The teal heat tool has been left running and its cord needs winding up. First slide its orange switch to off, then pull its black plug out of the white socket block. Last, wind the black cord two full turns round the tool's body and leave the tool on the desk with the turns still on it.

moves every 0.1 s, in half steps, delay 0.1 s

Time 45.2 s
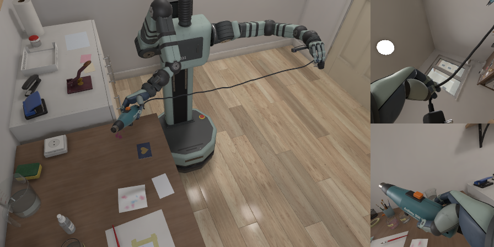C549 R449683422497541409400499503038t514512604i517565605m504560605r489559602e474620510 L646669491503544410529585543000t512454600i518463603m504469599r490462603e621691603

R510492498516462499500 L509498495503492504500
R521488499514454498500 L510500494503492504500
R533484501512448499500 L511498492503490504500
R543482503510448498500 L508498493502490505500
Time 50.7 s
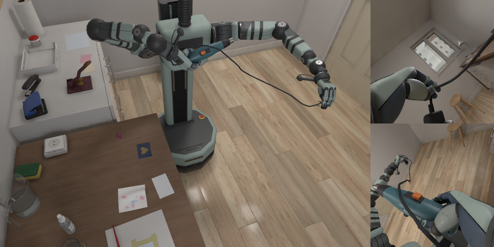C549 R513656481558527577543570443037t514512604i519565605m507561606r490561602e412637500 L648700451494569428498572569000t512454600i518463603m504469599r490462603e626676568

R568412429497530479500 L429570568508514506500
R570430416497532479500 L429558581506514505500
R569452405495536484500 L432538593505514507500
R565476396494538490500 L434522601505512507500
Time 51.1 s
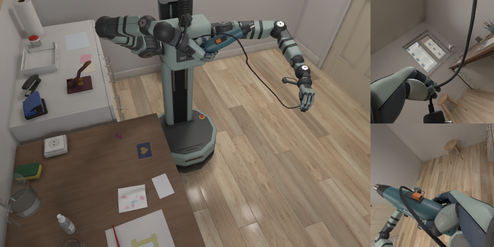C549 R530636463577517561540562432037t514512604i518565605m507561606r490561602e427632495 L633717467483573433502568573000t512454600i518463603m504469599r490462603e626682586

R561502390491540496500 L437500605503512508500
R551524391490538502500 L442482601501512507500
R538538405490534506500 L451468585499512506500
R526540424490528506500 L464464565500510504500i496530477
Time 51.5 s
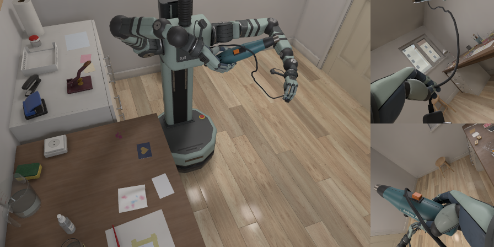C549 R542637443590519540523558422037t514512604i518565605m507561606r490561602e439630492 L622718486475573436504567574000t512454600i518462603m504469599r490462603e621688604

R515532447491520505500 L473468545
R505520471494512504500 L483478525499504502500
R499510488 L492488512
hold
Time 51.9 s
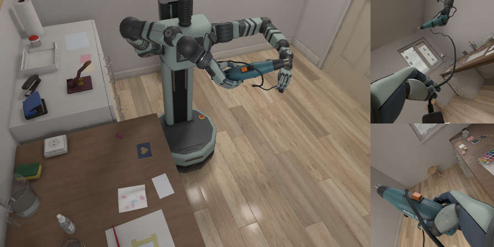C549 R546644430594525525508554416037t514512604i518565605m507561606r490561602e448631490 L616712496470572437506567574000t512454600i518462604m504469599r490462603e616692614

hold
hold
L496498503
hold
R494496504
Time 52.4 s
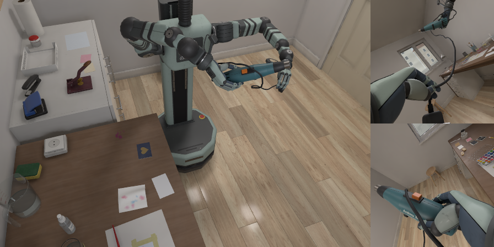C549 R547645430594525525508554416037t514512604i518565605m507561606r490561602e448631490 L616712497470572437506567574000t512454600i518462604m504469599r490462603e616692614

hold
hold
R495496502
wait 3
R501504498499504502500 L496488512
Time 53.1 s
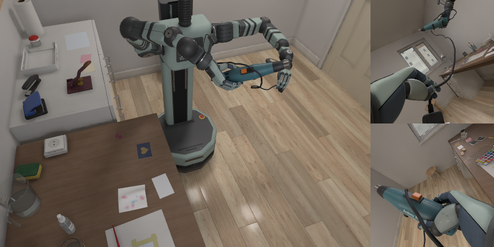C549 R546644430594525525508554416037t514512604i518565605m507561606r490561602e447631490 L616712497470572437506567574000t512454600i518462604m504469599r490462603e616692614

R506514492498508504500 L493476523499502502500
R513532473498514508500 L485458535496506503500
R516552454498520513500 L477444542496508503500
R519582443497524519500 L471424546498508504500
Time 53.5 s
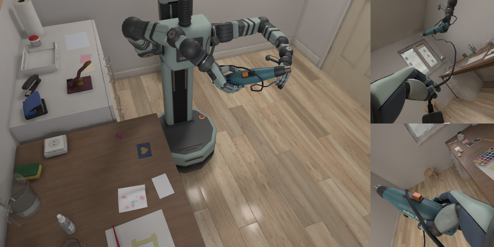C549 R548650425594530518499554416037t514512604i518565605m507561606r490561602e454632489 L614706502468570437507569572000t511454599i518462604m504469599r490462603e612693619

R519604443496524527500 L471406546499508502500
R513620460496520531500 L473388531499508502500
R505626480494514535500 L480376514499506502500
R496624503494504535500 L484368492497506501500
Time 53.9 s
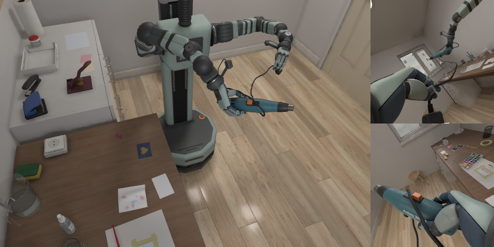C549 R552670415589546504478550416037t514512604i518565605m507561606r490561602e465636487 L609689509464569438509569572000t512454599i518462604m504469599r490462603e611694621

R492620516495498533500 L487366476
R490612529493492528500 L492368458495502502500
R491606540489488522500 L494370444
R496588554488484514500 L495382428496500503500
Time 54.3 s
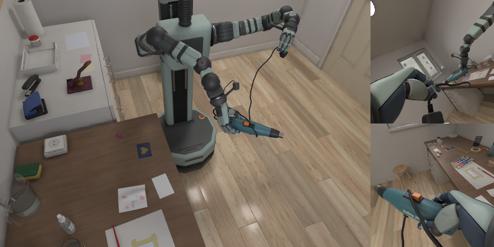C549 R551697417575566503468540414037t514512604i519565605m507561606r490561602e473640486 L607661504461568437510571570000t512454599i518462603m504469599r490462603e619686608

R500576567487482509500 L491388413
R504556578487480505500e492500498 L488402403499500502500
R506540588487478503500 L482408395
R508522593490478502500 L471418392500498500500
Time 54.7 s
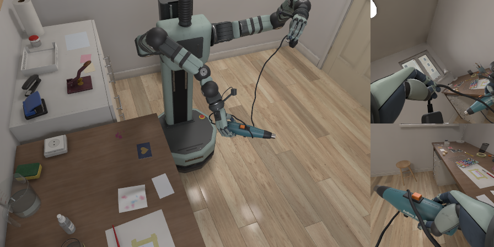C549 R552714431569572506477529407037t514512604i519564605m507561606r490561602e472640486 L606638487459566437509572569000t512454599i518463603m504469599r490462603e625670585

R515512601492476503500 L458426390502498501500t511463461
R524504605491476505500 L444446388e461436389
R531500604491478505500 L434470385503500499500e454450395
R536496603494478504500 L430500385505500498500e452466403
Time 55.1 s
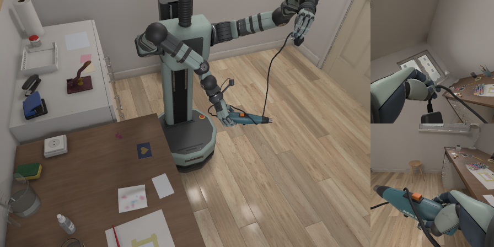C549 R555718451565575512492522403037t514512604i519564605m507561606r490561602e473635490 L598623463459567438509571570000t511454599i518463603m504469599r490462603e619654562

R537492601494478504500 L427522386505500498500
R533482596493480501500 L430546388507500499500
R524470588492482498500 L442562396507500499500
R516456581490484493500 L454580404508500502500
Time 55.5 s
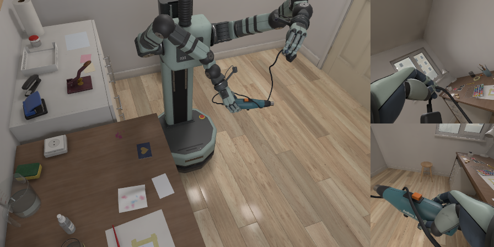C549 R564716474561577518508516402037t514512604i519564605m507561606r490561602e480629499 L582630436459571442510566574000t511453599i518463603m504469599r490462603e607649539

R508446575488486492500 L465596412510498503500
R500436563487488491500 L480608423512496504500
R497428556487488491500 L489616432512498504500
R493420541486492488500 L500624446511498501500e479558452
